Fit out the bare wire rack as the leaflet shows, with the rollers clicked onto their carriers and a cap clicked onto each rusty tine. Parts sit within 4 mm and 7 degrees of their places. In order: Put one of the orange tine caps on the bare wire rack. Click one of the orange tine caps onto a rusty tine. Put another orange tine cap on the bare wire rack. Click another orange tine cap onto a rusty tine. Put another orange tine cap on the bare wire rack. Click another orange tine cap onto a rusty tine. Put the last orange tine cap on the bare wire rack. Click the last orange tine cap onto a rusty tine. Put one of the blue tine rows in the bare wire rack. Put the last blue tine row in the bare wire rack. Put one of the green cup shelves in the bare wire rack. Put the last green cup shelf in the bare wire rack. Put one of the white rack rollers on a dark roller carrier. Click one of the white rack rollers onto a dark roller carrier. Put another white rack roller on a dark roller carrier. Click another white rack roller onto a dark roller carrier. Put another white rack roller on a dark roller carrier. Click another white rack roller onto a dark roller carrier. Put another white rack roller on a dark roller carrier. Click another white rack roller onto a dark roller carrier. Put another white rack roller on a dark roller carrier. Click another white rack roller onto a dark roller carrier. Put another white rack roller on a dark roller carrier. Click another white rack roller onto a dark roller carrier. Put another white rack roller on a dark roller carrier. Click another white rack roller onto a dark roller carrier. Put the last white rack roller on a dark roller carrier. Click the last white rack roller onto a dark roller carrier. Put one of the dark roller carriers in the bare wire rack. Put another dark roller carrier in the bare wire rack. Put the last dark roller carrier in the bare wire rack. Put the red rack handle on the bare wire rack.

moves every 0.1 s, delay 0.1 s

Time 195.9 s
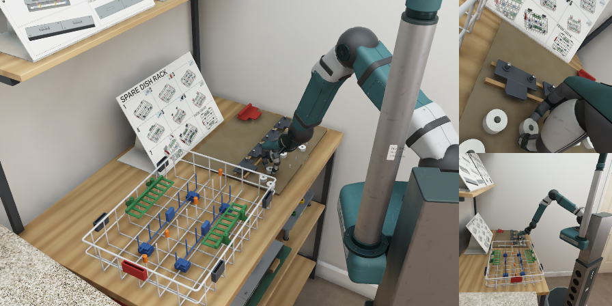C537 R532745560500600500446500584010t515529624i515565625m506543573e572614505

Rt501513497m500500497
Ri501488496m500500497
Rm500500497
Rm500500497
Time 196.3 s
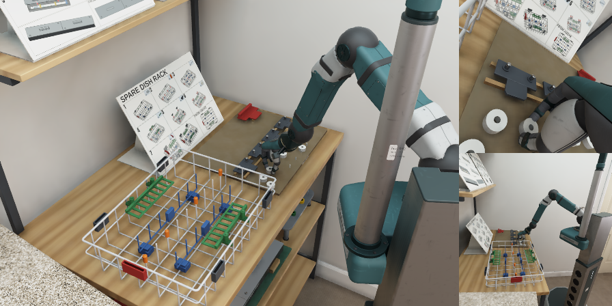C537 R532745560500600500446500584009t515529624i515564625m507543570e572614505

hold
R500498500m500500497
R498487500
R494476500500499500500m500500497
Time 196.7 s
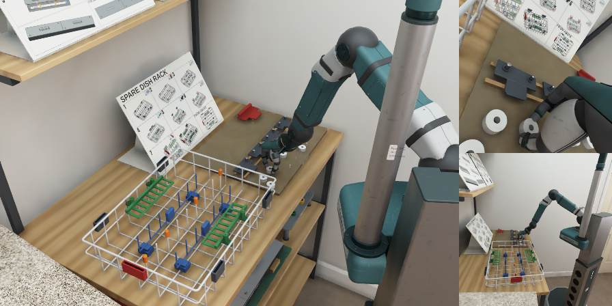C537 R532745560500600500446500584009t515529624i515564625m507544566e573614505

R477475500500496500500
R460480500500494500500
R448485500500492500500m500501499
R448488498500492500500
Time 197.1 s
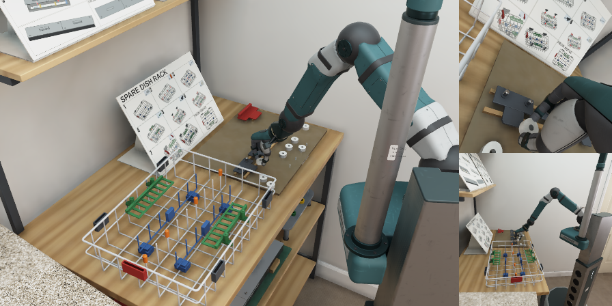C537 R521735560500600500441500581009t515529624i515564625m507544564e571609501

R460500496500494500500
R474511496500496501500
R487511498
hold
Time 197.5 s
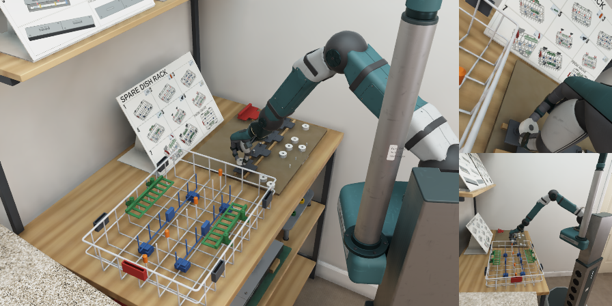C537 R506737559500600500435500576010t515529624i515564625m507544563e564614499

hold
hold
R500502501498501500500
R500504501497502499500
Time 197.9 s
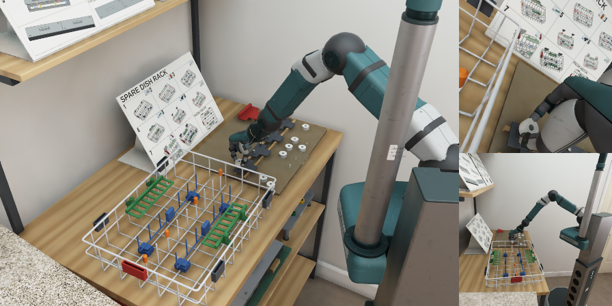C537 R506737559500600500435500576010t515529624i515564625m507544563e564615499

R501505501
R501504500
R500504500
R500504500
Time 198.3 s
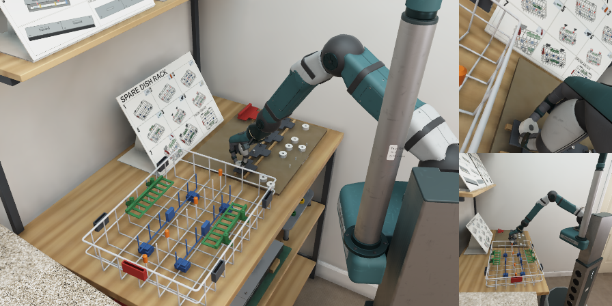C537 R506739559500600497436502577010t515529624i515564625m507544563e563616500

R500504500
R501504500
hold
hold
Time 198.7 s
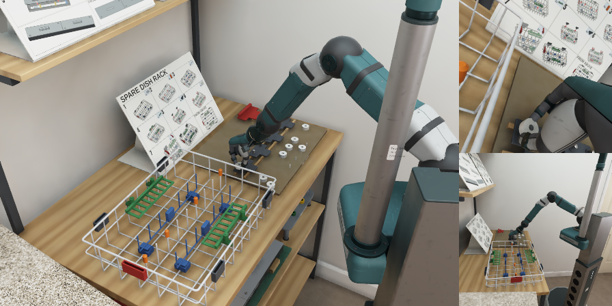C537 R506740559500600497436502577010t515529624i515564625m507544563e563618500

R500500500
Rt500513496m500501499
Rt500510498i502491498
R500501500t500503499i501497499m500499500
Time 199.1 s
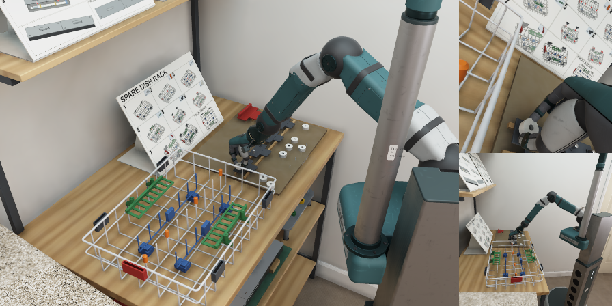C537 R506741559500600497436502577010t515529624i515564625m507545563e563618500

Rt501499500i500501500m500499501
R500500500t500497500i499503500
R500497500t500496500i499504500
R501493499502500502500t500497500i500503500
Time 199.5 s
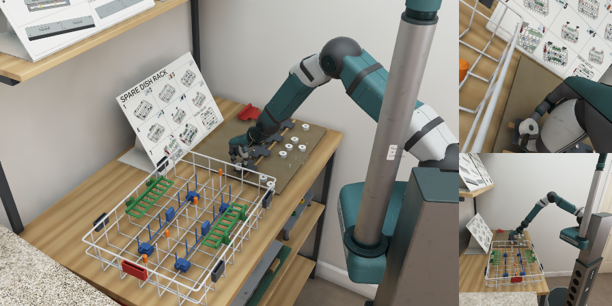C537 R506741559500600497436502577013t515527624i515567625m507544563e563618500

R501491499504500504500m500500503
R501494499t500499500m500500506
Rm500500506
Rm499500506
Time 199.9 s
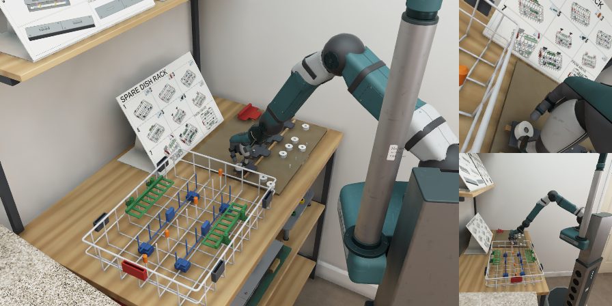C537 R506738559497600501436497577017t515525624i515569625m507544568e563616499

Rm499499505
Rt500506500i500494500m500500504
Rt500512500i501488500
Ri501488500
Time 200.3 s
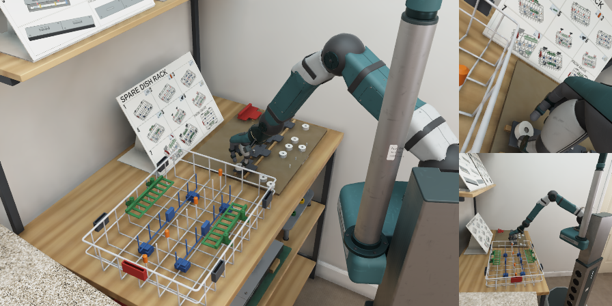C537 R506738559497600501436497577013t515527624i515567626m506543573e563616499

Rt501508498i501491498m500500499
Rt500503500i500497500m500500501
Rt500508497i501491497m500500499
Rt502519492i504480491m500500497
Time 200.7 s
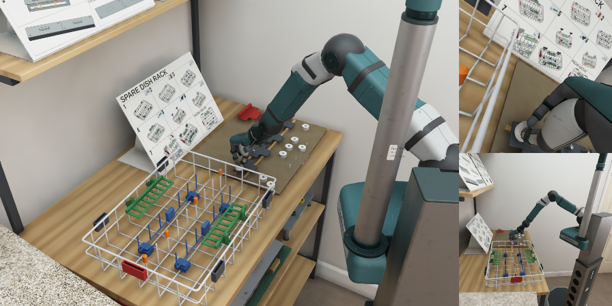C537 R506738559497600501436497577000t516537624i516556625m507544574e563616499

Rt500501499i500498499m499500500
Rt500502500i500498500m500500497
Rt500494502i499506502m500500502
Rt500498501i500502501m500499500
Rt500498501i499504501m500500502
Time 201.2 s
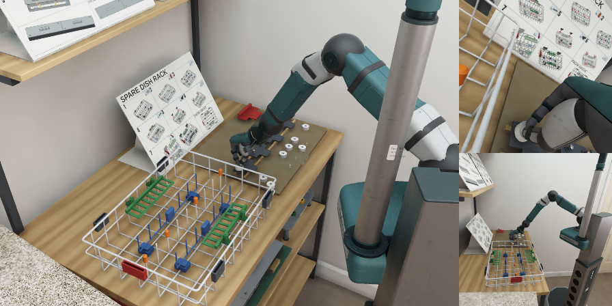C537 R506738559497600501436497577000t515539623i517553624m506544571e563616499

Rm500500502
hold
Rm500500501
R500501500
R500502500
R500504500
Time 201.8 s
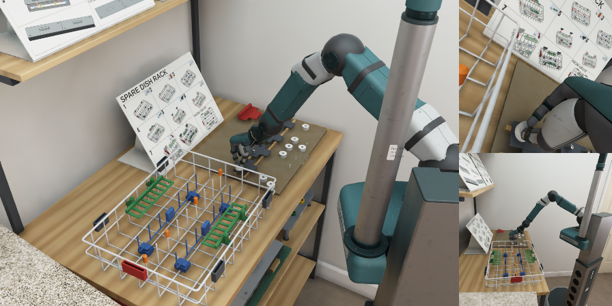C537 R506738559497600501436497577000t515537624i516556625m506544574e563616499

R501506500
R501508500500500500500
R501510500t500500501
R501513500i500501501
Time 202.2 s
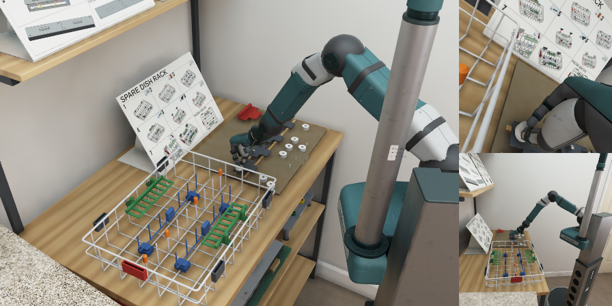C537 R506739559497600502436497577000t515537624i516556625m506544574e563616500

R501514500
R500515500
Ri500502500
R500511500
R501506500t500499500
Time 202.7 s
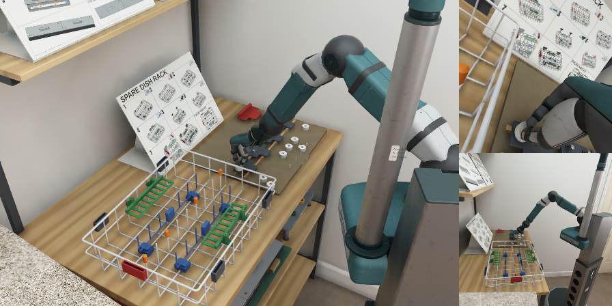C537 R506739559496600502436496577000t515537625i516555626m506544574e563617500

R500502500i500502501
R500499500i499502501
R500498500
hold
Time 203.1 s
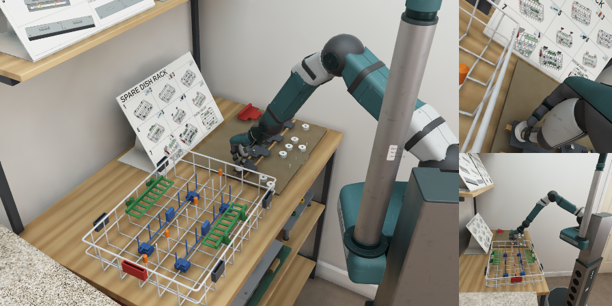C537 R506739559497600501436497577000t515537625i516557626m506544574e563616499

Ri500499500
Ri500499499
Rt500495500i500504499
R500500500498500498500t500486500i499514500
R500500501496500497500
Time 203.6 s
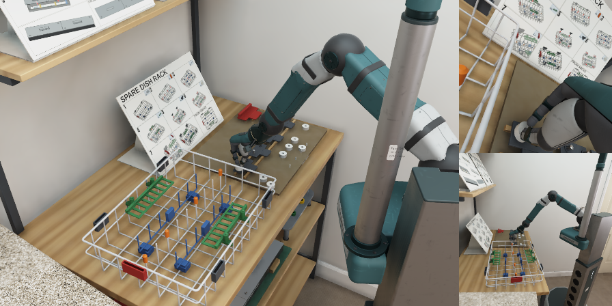C537 R506738559497600501436497577000t515535625i516558625m506544574e564616499

Ri500509500
R500499501498500499500
hold
R500500500500500500500
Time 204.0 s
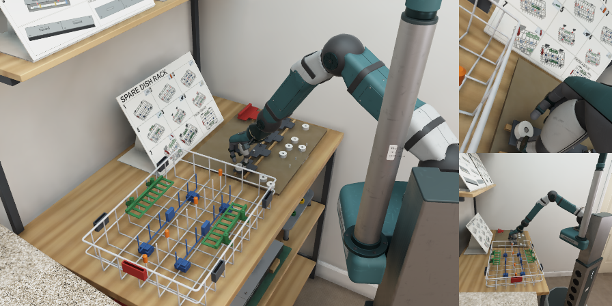C537 R506738559500600497436502577019t515523625i516571626m506544575e563616499

hold
hold
R500501500
R500503500
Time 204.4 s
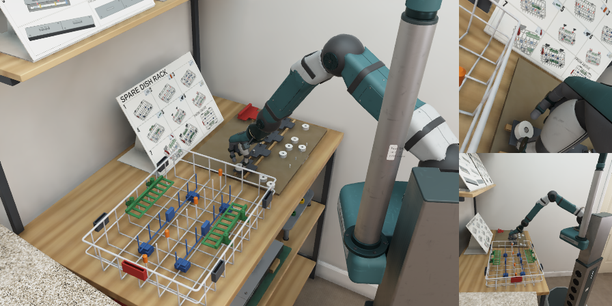C537 R506738559500600497436502577020t515523625i516571626m506544575e563616500

R500505500
R501507500
R501507500
R500505500
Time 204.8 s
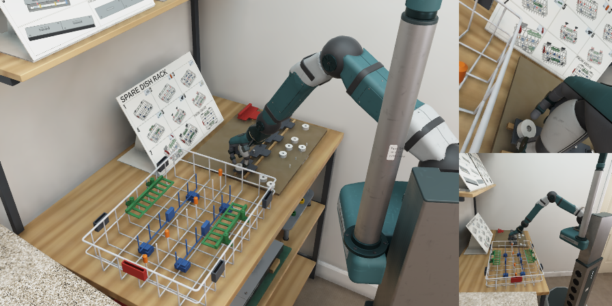C537 R506741559500600497436502577020t515523625i516571626m506544575e563617500

R500502500
hold
hold
R500500500t500507500i499495500
hold
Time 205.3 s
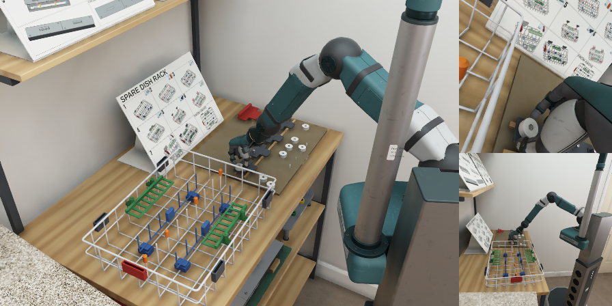C537 R506741559500600497436502577019t515523625i516571626m506544575e563618500

Rt500506500i500495500
Rt500505500i500494500
Rt500500499i500496500
Rt500504499i500495499m500500499
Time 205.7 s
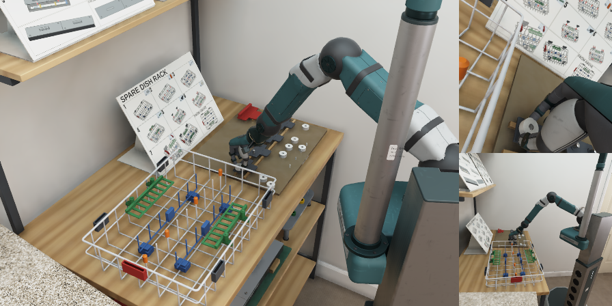C537 R506741559500600497436502577011t515529625i515566626m506544574e563619500

Rt501508497i502492497m500500497
Rt501512497i502490497
Rm500500497
Rm500500497
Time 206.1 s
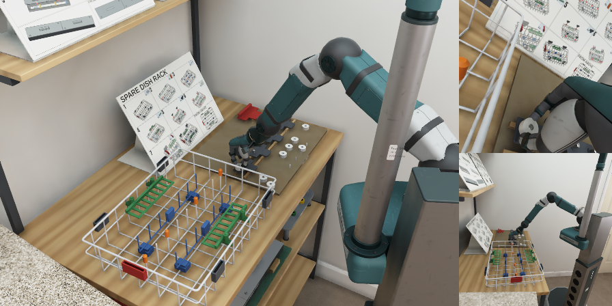C537 R506742559500600497436502577009t515529624i516565625m506544572e563619500

Rm500500497
Ri501490497m500500497
R500498500
R500496500m500500497
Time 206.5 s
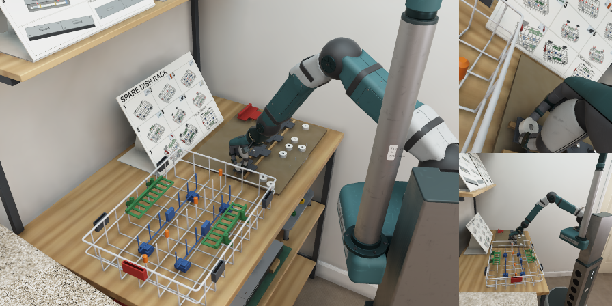C537 R506742559500600497436502577009t515530624i515565625m507544568e563619500

R500494500
R500494500m500500497
R501495500
Rm500501498
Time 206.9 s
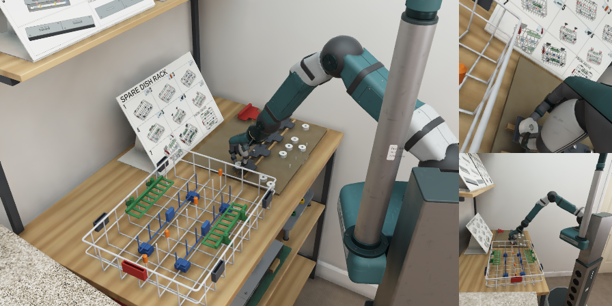C537 R506739560500600497436502577009t515530624i515565625m507544565e563617500

hold
R500500500
hold
R500502500
R500506500
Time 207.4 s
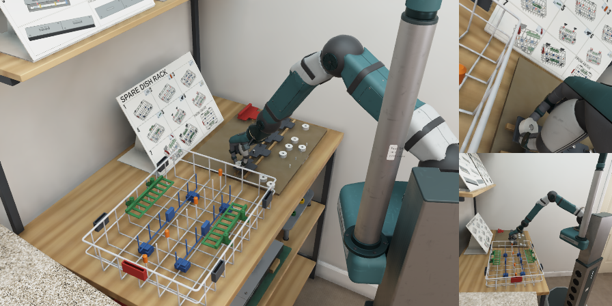C537 R506739560500600497436502577010t515530624i515565625m507545564e563617500

R500508500
hold
hold
hold
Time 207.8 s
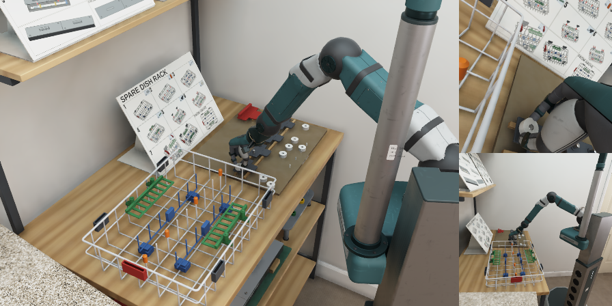C537 R506742559500600497436502577010t515530624i515565625m507545564e563619500

hold
Rt501505499i501495499
Rt500501500i500499500
Rt500498500i500502500
Rt500496500i500504500
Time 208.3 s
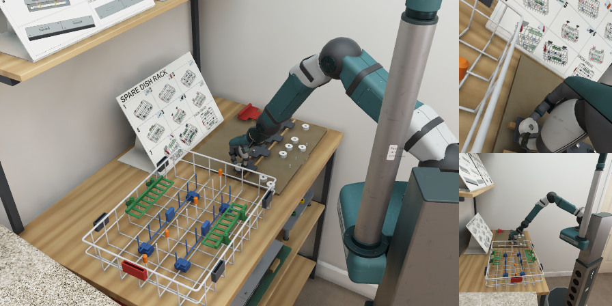C537 R506741559500600497436502577011t515529624i515566626m507545564e563618500

Rt500493500i500506500m500500502
Rm500499506
Rm500498507
Rt500499500m500499507
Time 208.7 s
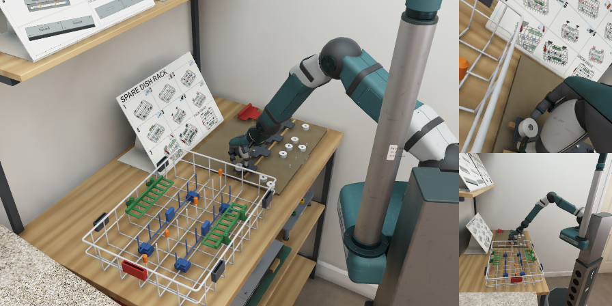C537 R506741559500600497436502577020t515522624i515572626m507544567e563618500

Rm500500505
hold
hold
R504489502500501500500
